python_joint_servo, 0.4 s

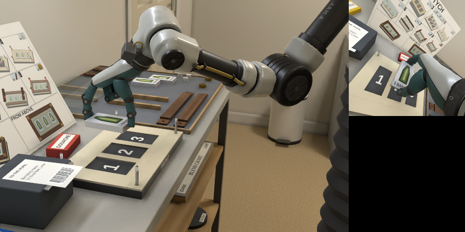R joints 29 10 85 -17 -87 44, 552 -375 107, 0 0 -100, 64 -76 0, 85, tips 16 -2 124, 23 98 125, 6 98 125, -10 43 56, -22 42 51. Torso joints 389. Base. Camera 868 421 434, -48 -80 -35, -86 50 3
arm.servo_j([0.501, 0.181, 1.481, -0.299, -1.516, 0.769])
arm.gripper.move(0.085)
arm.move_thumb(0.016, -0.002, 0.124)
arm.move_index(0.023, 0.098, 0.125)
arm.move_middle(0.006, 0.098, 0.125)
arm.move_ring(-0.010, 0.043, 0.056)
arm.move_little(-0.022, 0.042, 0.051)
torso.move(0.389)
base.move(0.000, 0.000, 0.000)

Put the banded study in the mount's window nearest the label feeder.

arm.servo_j([0.503, 0.183, 1.477, -0.295, -1.513, 0.770])
arm.gripper.move(0.071)
arm.move_thumb(0.016, 0.012, 0.125)
arm.move_index(0.023, 0.089, 0.126)
arm.move_middle(0.006, 0.093, 0.125)
arm.move_ring(-0.010, 0.042, 0.056)
arm.move_little(-0.021, 0.041, 0.051)
base.move(0.000, 0.025, 0.058)
